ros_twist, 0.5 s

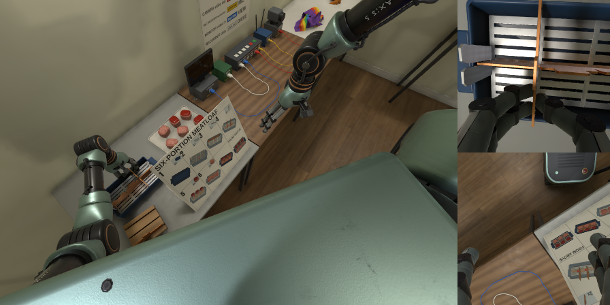R 401 -328 332, 0 0 -100, 0 100 0, 126, tips 0 -75 146, 12 74 147, -12 74 147. L 538 280 67, 0 -9 -100, -53 85 -8, 0, tips 0 8 144, 12 -6 146, -12 -6 146. Base. Camera 114 -23 818, 43 -16 -89, -35 -94 0

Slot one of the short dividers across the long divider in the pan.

right_twist: {linear: {x: 0.000, y: 0.000, z: 0.000}, angular: {x: 0.00, y: 0.00, z: 0.00}}
right_gripper: {position: 0.126}
right_thumb: {thumb_x: 0.000, thumb_y: 0.000, thumb_z: 0.000}
right_index: {index_x: 0.000, index_y: 0.000, index_z: 0.000}
right_middle: {middle_x: 0.000, middle_y: 0.000, middle_z: 0.000}
left_twist: {linear: {x: 0.000, y: 0.001, z: -0.042}, angular: {x: 0.00, y: 0.00, z: -0.01}}
left_gripper: {position: 0.000}
left_thumb: {thumb_x: 0.000, thumb_y: 0.000, thumb_z: 0.000}
left_index: {index_x: 0.000, index_y: 0.000, index_z: -0.002}
left_middle: {middle_x: 0.000, middle_y: 0.000, middle_z: 0.000}
cmd_vel: {linear: {x: 0.000, y: 0.000}, angular: {z: 0.000}}
